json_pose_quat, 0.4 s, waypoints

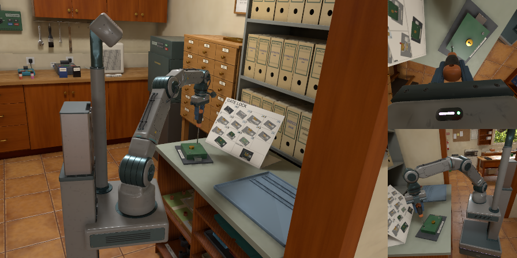R 434 500 203, 0 1 -100, -78 -63 -1, 32. Base. Camera -33 -1118 750, 25 91 -35, 97 -24 7
{"arm": {"position": [0.434, 0.500, 0.203], "rotation": [0.006, -0.902, 0.431, 0.001], "gripper": 0.032}, "base": [0.000, 0.000, 0.000]}

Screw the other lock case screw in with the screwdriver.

{"arm": {"position": [0.436, 0.502, 0.199], "rotation": [0.001, -0.606, 0.795, -0.001], "gripper": 0.022}, "base": [0.000, 0.000, 0.001]}
